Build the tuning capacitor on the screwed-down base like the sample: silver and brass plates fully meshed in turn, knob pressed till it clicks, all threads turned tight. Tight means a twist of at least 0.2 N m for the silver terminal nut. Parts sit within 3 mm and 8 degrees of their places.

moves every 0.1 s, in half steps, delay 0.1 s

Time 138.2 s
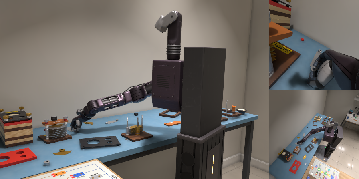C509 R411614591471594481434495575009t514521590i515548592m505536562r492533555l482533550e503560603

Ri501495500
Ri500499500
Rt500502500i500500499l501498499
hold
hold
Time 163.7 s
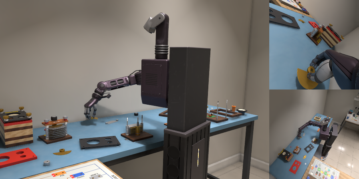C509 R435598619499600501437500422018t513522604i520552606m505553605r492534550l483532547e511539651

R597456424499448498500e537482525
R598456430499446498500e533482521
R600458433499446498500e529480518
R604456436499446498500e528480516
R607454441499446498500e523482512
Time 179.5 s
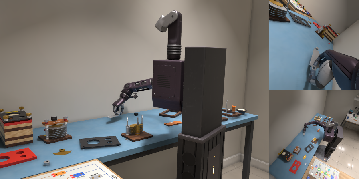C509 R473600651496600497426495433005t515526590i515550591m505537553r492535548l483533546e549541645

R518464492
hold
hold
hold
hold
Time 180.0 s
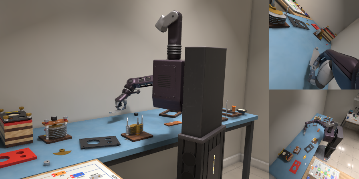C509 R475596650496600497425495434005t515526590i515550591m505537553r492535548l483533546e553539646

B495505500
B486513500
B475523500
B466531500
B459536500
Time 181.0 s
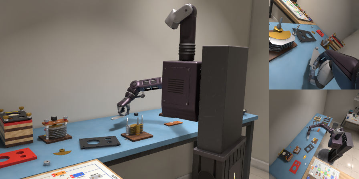C509 R483596606496600497425495434005t515526590i515550591m505537553r492535548l483533546e560539602

B473524500
B483516500
B493507499
hold
hold
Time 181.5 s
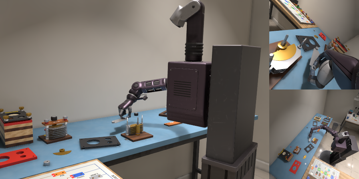C509 R485595595496600497425495435005t515526590i515550591m505537553r492535548l483533546e562539591

hold
hold
hold
hold
hold
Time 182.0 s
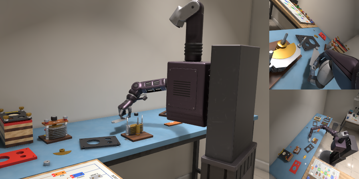C509 R485596596496600497425495435005t515526590i515550591m505537553r492535548l483533546e562539591

R518478492500504500500
R541454483500510500500
R565432477500516500500
R579426469500520500500
R583446464500522500500
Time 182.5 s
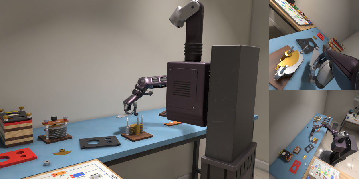C509 R497584592496600498418495443005t515526590i515550591m505537553r492535548l483533546e580532592

R574478464498520501500
R550506474498514501500
R526520485
R509516492499502498500
hold
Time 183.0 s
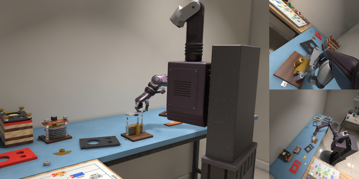C509 R508584586495600498412494452005t515526590i515550591m505537553r492535548l483533546e594531590

hold
hold
R501504502498502501500
R501510506498506501500
R501514506
R500516500
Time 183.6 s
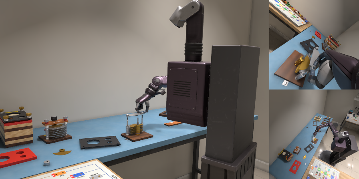C509 R509586587495600497411494455005t515526590i515550591m505537553r492535548l483533546e594532590

R501518497
R499518498
R499510498
hold
hold
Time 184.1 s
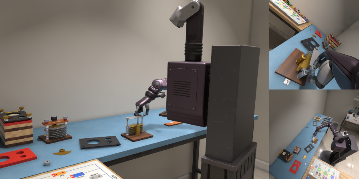C509 R509589587495600497411494455005t515526590i515550591m505537553r492535548l483533546e594533590

R501516497e498496501
R499532498496500498500e492502502
R499524498484500493500
R498508501474498487500
R497498499468498484500
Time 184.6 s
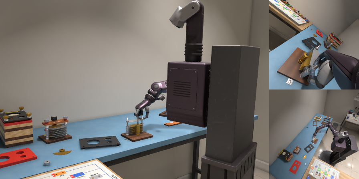C509 R509594587500599487411494455005t515526590i515550591m505537553r492535548l483533546e590534591

R499498498464498481500
R499498498465498483500
R499498498471498486500
R499498498483498491500
hold
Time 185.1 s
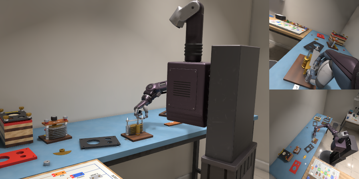C509 R509593587513591461411493455005t515526591i515550592m505537553r492535548l483533546e581537592

hold
R501498497509500504500
R501498497517500509500
R501496497521500513500
R500498496520500514500
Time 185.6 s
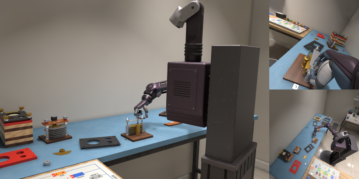C509 R509593587508595470411493454005t515526591i515550592m505537553r492535548l483533546e584536591

R500504496518500511500
R501514497513500506500
R501522497
R499526498
R499518498
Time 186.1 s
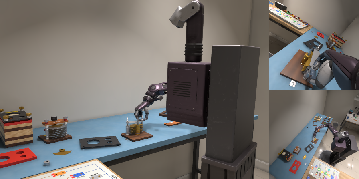C509 R509597587503598479412493453005t515526591i515550592m505537553r492535548l483533546e587537591

hold
R501500497
hold
Rt501505498i501495498l500499501
Rt500502499i500498499l500500501
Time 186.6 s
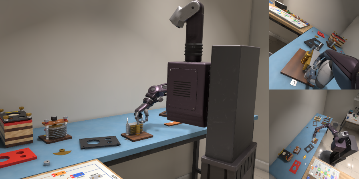C509 R509598587503598479412493453005t515526591i515550592m505537553r492535548l483533546e587537591

R499500498t500499500i500501500l500501500
Rt500497500i500503500l500501499
Rt500495500i500505500
R501498497t499492501i499509500m500500504r500500503l500500501
R501492497t499496500m500500505l500499502
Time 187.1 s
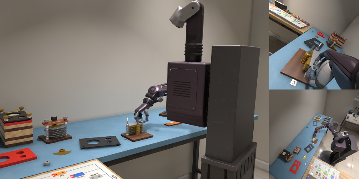C509 R509598587503598479412493453013t515521591i515555592m505537553r492535549l482533546e587537591

R499472498i499504500m500500505r500499503
R499448498m500500505r499500502
R499420498m500500505l500500501e516468500
R501404497r500500502l500500501e514460501
R501414497r500500502l500500501
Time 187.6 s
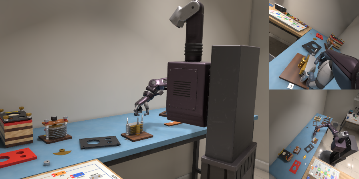C509 R509583587503598479412493453016t514519591i514560592m505537562r492534552l482532549e589531591

R500436496500500500500l500500501
R499466498r500500502
R499488498
hold
hold
hold
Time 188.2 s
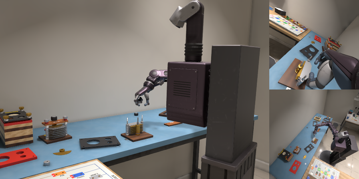C509 R509574587503598479412493454016t514519591i514560592m505537562r492534555l482532550e590529591

hold
Rt500500501i500501502m500500501
Rt500495507i500507508m499501510
Rt500485513i501518513m499510528
Rt501475512i502523511m499535540
Rt499477506i506521504m501547532
Rt498484500i503509500m501539516
Ri504505499m501525502
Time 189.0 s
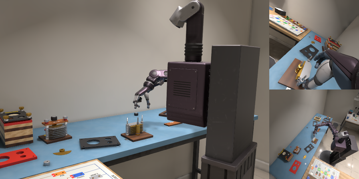C509 R509575587503598479412493454072t514495604i518586605m505573605r492534555l482532550e590529591

hold
hold
B500500503
B500500515
B500500533
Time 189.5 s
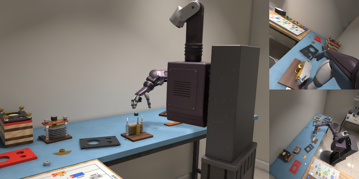C509 R508575586503598479412492453081t512490603i520589604m505589605r492534555l482532550e588529592

B500500549
B500500559
B500500562
B500499557
B500499543
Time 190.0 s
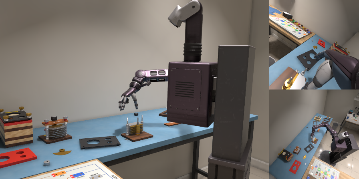C509 R487575574507598480423493437081t512490603i520589604m505589605r492534555l482532550e564529594

B500500526
hold
hold
hold
hold
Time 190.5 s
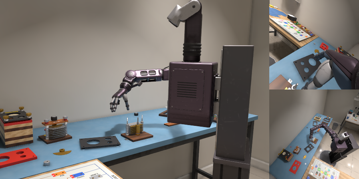C509 R481574569508598480427493432081t512490603i520589604m505589605r492534555l482532550e558529594

hold
hold
R479506491502514501500t500517501i500488501m500488500
R454516483504528501500
R426526470508544500500t500515501i500488500m500488500
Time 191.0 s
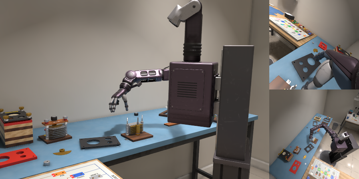C509 R476576568506598481421493439066t512501604i520579606m505580605r492534555l482532550e556529594

R407532460511556501500t500513500i500490500m500488500
R398534448511564501500t500507500i500488500m500488500
R398534440511564501500i500499500m500498500
R399534431511562501500t501517497i499494499m500495499r500500499l500501500
R402532426511562501500t500502500i500496500m500496500r500500501
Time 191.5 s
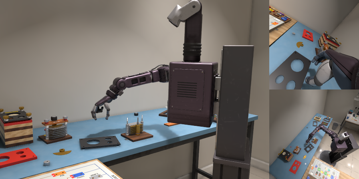C509 R451585555499599489401498488042t513515604i520570605m505570605r492534555l482532550e534529589

R405532421508562500500t501516497i499489499m500489498r500500499
R408530418508562500500t500494501i500498500m500497500r500500501e375526417
R413532413510560497500
R419532410509558496500
R430528415507552496500
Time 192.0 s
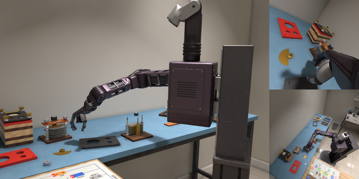C509 R427594534498600497408500540035t513516604i520564605m505563605r492534555l482533550e503536566

R446526427507542496500
R466524449506530498500
R484522469502518499500
R495514487
hold
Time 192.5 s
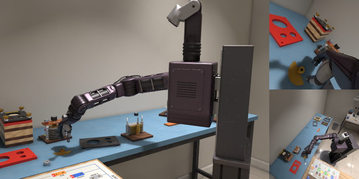C509 R419600522500600500420500561036t513515604i520564605m505564605r492534555l482533550e493542547

hold
hold
R496514493502500499500
R488530487e490514470
R488538485e492516469
R493536487
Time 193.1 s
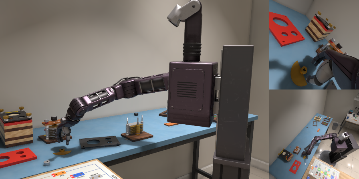C509 R417605521500600500420500560036t513515604i520564605m505564605r492534555l482533550e491544543

R498530494
R499522496
R499514498
hold
hold
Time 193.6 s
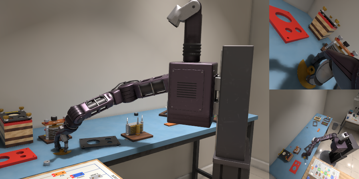C509 R416611520500600500420500560037t513515604i520564605m505564605r492534555l482533550e491547540

Rt500505500i500496500m500496500
hold
Ri500496500m500496500
Rt500504500i500496500m500496500
Rt500504500i500496500m500496500
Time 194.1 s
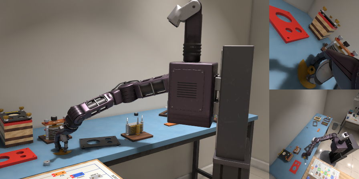C509 R416611520500600500420500560029t513518604i520560605m505559605r492534555l482533550e491547540

Rt500504500i500496500m500496500
Rt500504500i500496500m500496500
Rt500505500i500496500m500496500
Rt500505500i500496500m500501500
Rt500505500i500501500m500501500
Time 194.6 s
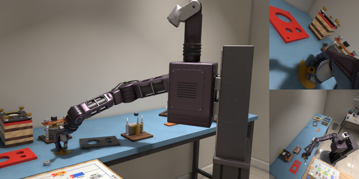C509 R416611520500600500420500560020t513522605i520554605m505556605r492534555l482533550e491547540

Rt500501500i500499500m500499500
Rt501505498i500497499m500496499r500500499
Rt501509497i499494498m500494498r500500497l501500498
Rt501513496i499493498m500494498
Rt501512497
Rr500500498l500500498
Rr500500498
Rr500500498l500500498
hold
Rr500500498l501499501
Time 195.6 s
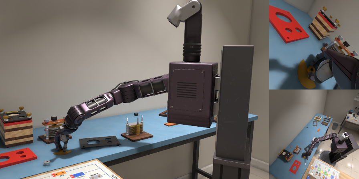C509 R416611520500600500420500560018t513523604i520553605m505554605r492534550l482533546e491547540

hold
hold
Rl501499501
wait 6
R502486499
R503474497500498500500
R510464491501488502500
R520462482500474500500
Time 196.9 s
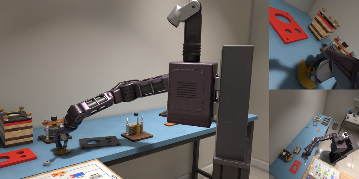C509 R417608520500600500419500559018t513524604i520554605m505554605r492534550l483532547e491545543

R534466471500454500500e516472552
R544472462500438500500e521472558
R553476457500426500500e526474561
R557476458499422498500e527476557
R559474458499420498500e525474549
